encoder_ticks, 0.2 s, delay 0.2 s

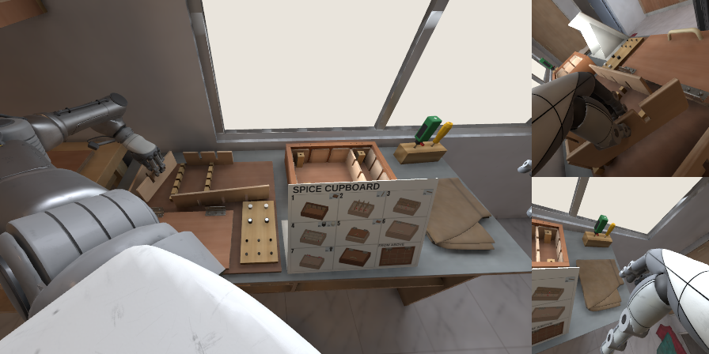R joints 67 53 -44 129 58 -103 76, 604 -152 407, 0 0 -100, 100 0 0, 104, tips 9 -10 133, 25 112 135, 7 113 135, -11 113 131. L joints -27 81 10 65 133 -86 -111, 254 735 115, 4 -10 -99, -38 92 -11, 2, tips 17 -41 133, 26 -60 135, 7 -59 135, -11 -44 65. Torso joints 803. Base. Head 41 48. Camera 114 55 700, 50 44 -75, 65 -76 0
2811,2655,1545,3514,2704,874,2916,104,9,-10,133,25,112,135,7,113,135,-11,113,131,1744,2972,2165,2791,3557,1065,786,2,17,-41,133,26,-60,135,7,-59,135,-11,-44,65,803,0,0,2048,2514,2595

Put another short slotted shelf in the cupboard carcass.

2810,2655,1544,3513,2703,875,2916,104,9,-10,133,25,112,135,7,113,135,-11,113,131,1586,3051,2307,2890,3640,1097,857,0,24,-90,101,20,-34,121,4,-34,119,-11,-45,62,804,0,0,2048,2513,2595
